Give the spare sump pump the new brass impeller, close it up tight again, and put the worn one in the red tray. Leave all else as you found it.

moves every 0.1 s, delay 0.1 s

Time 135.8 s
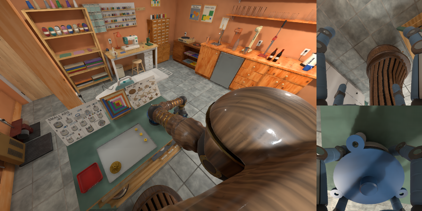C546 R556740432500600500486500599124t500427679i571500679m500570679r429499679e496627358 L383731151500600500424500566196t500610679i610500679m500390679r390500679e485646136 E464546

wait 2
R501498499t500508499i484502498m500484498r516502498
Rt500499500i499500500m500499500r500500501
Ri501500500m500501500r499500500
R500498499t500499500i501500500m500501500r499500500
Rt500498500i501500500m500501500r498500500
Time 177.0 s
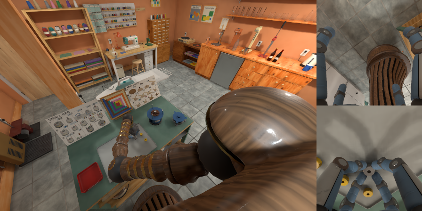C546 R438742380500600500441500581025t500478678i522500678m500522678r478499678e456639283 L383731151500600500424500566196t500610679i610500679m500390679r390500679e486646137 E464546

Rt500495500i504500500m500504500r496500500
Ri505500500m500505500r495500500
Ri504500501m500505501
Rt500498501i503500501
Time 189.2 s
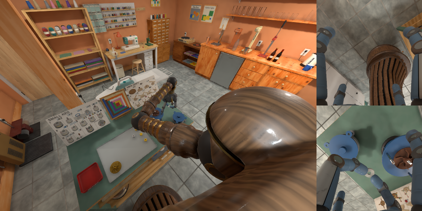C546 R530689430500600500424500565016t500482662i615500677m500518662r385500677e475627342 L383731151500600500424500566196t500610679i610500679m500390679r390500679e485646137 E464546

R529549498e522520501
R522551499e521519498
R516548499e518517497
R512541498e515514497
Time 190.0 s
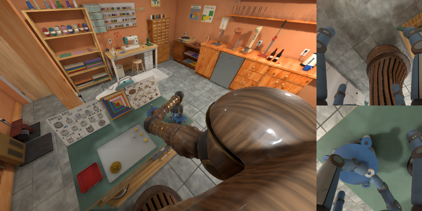C546 R546724429500600499423500564016t500482662i615500677m500518662r385500677e490640344 L383731151500600500425500566196t500610679i610500679m500390679r390500679e485646137 E464546

hold
hold
hold
hold
R501507499
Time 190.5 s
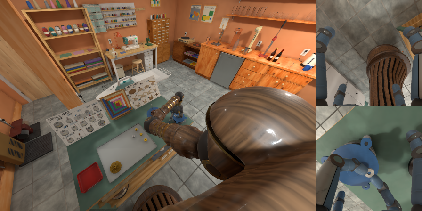C546 R546725429500600500424500564016t500482662i615500677m500518662r385500677e490640343 L383731151500600500424500566196t500610679i610500679m500390679r390500679e485646137 E464546

R501515499
R500515498
R500511499t500502499m499497499
Rt500501500m500499500
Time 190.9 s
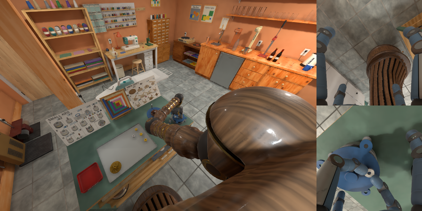C546 R546730429500600500424500565016t500482662i615500677m500518662r385500677e492642343 L383731151500600500424500566196t500610679i610500679m500390679r390500679e485646137 E464546

R501501499t500499500m500501500
Rt500498500
Rt500497500m500503500
Rt500495500i507500496m500505500r493500497
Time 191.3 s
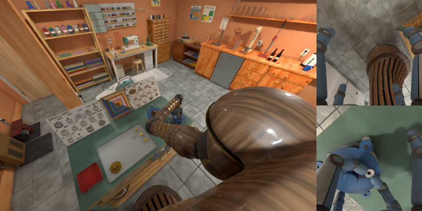C546 R546731429500600500424500564018t500481662i615500677m500518662r385500677e493642342 L383731151500600500424500566196t500610679i610500679m500390679r390500679e485646137 E464546

Rt500493501i517500491m500508501r484500491
Rt500494501i520500488m500507501r483500491
Ri516500490r484500490
Rt500498500i514500489r486500490
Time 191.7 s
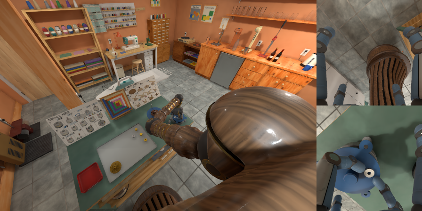C546 R546731429500600500424500564033t500474663i632500668m500526663r369500669e492642342 L383731151500600500424500566196t500610679i610500679m500390679r390500679e485646137 E464546

Ri511500492r488500491
Ri508500494m500501500r491500493
hold
hold
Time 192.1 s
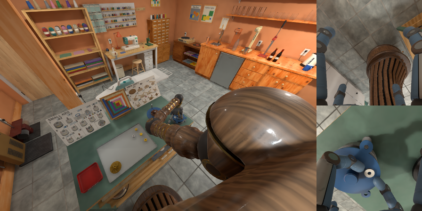C546 R546731429500600500424500564035t500472663i646500658m500527663r355500658e492642342 L383731151500600500424500566196t500610679i610500679m500390679r390500679e485646137 E464546

R500487499t500497500m500504500
R499472500i502500498e490492502
R495457500m500503500e484486504
R490448499500501500500e481483503
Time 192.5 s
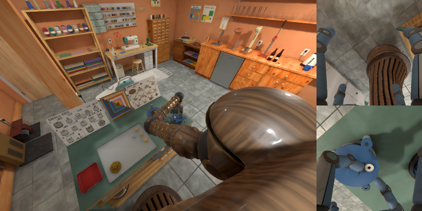C546 R546723429500600500424500564041t500470663i644500659m500530663r355500658e490641342 L382730151500600500425500566196t500610679i610500679m500390679r390500679e485646137 E464546

R484444500e479481502
R477444500499501500500e478480502
R467450501499502500500e476480498
R458460501499503500500e475481494
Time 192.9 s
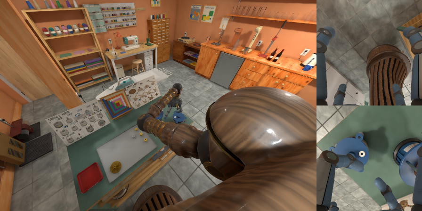C546 R537699429500600501425499566042t500469663i644500659m500531663r355500658e481633343 L383731151500600500424500566196t500610679i610500679m500390679r390500679e485646137 E464546

R449473502499503500500e474483490
R444485501499503500500e475486487
R441491501499503500500e476487485
R442492502500504500500e479487486
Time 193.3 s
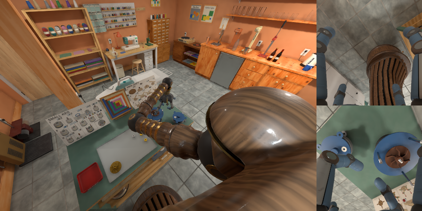C546 R515689430500600500428500569042t500469663i644500659m500531663r355500658e470626338 L383731151500600500425500566196t500610679i610500679m500390679r390500679e485646137 E464546

R448497502500503500500e483490488
R458503501500502501500
R474510500500502501500
R489513500
